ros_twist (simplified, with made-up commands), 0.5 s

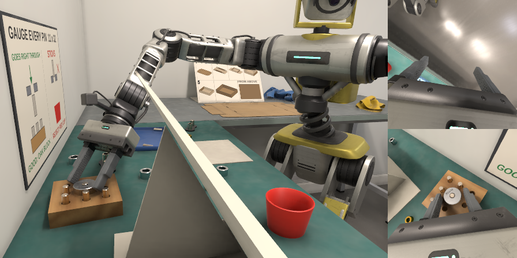R 680 -153 849, 68 27 -68, 37 -93 0, 52. L 303 463 960, 0 0 -100, 0 100 0, 110. Base. Camera 882 324 1096, -69 -67 -28, -70 71 3

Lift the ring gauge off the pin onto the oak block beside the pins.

right_twist: {linear: {x: 0.001, y: 0.001, z: -0.003}, angular: {x: -0.02, y: 0.06, z: 0.00}}
right_gripper: {position: 0.012}
left_twist: {linear: {x: 0.000, y: 0.000, z: 0.000}, angular: {x: 0.00, y: 0.00, z: 0.00}}
left_gripper: {position: 0.110}
cmd_vel: {linear: {x: 0.000, y: 0.000}, angular: {z: 0.000}}
